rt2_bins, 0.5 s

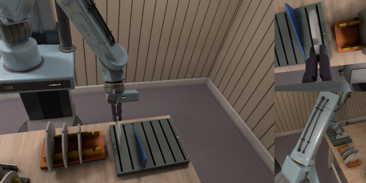R 473 359 137, 53 1 -85, 1 -100 0, 5. Camera 895 280 641, -71 24 -66, 23 97 10

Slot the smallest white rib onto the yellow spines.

0 123 69 110 128 128 128 255
